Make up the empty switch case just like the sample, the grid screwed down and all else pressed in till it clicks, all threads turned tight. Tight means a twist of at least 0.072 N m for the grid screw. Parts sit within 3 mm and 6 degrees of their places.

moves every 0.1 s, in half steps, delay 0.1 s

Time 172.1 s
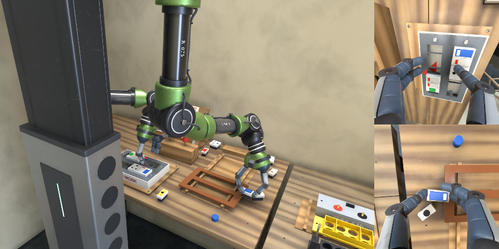C525 R558654446478595476414493550031t500475645i512516644m488530647e491573417 L466646490504599515453515413060t500543647i512466646m488465647e390572474

R343466581532574482500 L405484649487402506500
R344472580529564494500 L404490650490404506500
R344476580525552505500 L408498652492410505500
R342476579523544511500 L408504652494418506500
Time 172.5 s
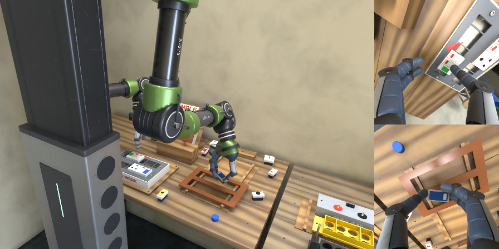C525 R534648460487599500440492579031t500475645i512516644m488530647e486570403 L452643513496600506503506400053t500536646i512466646m488465647e393572468

R340474578520542517500 L408506652497424505500
R338472574518542520500 L405508653497430505500
R336470573517546522500 L402506651498436503500
R336476573514550527500 L400502650499442502500
